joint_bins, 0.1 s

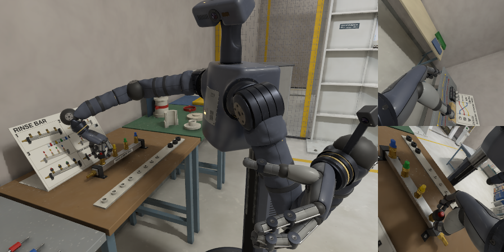R joints 82 32 -100 48 -69 107 28, 545 -318 91, 1 -1 -100, -98 20 -1, 34, tips 14 22 125, 24 72 126, 6 71 125, -10 40 62, -22 40 56. L joints -16 10 104 143 88 -85 85, 221 496 362, 95 -30 5, -29 -90 33, 96, tips 15 12 123, 21 -106 124, 4 -106 125, -13 -107 122, -28 -104 102. Torso joints 733. Base. Camera 385 766 575, -22 -92 -33, -97 25 -3

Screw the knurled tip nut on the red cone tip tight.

133 127 119 142 115 127 102 91 128 128 128 128 128 128 128 128 128 128 128 128 128 128 129 128 128 128 128 128 128 128 255 128 128 128 128 128 128 128 128 128 128 128 128 128 128 128 128 128 128 128
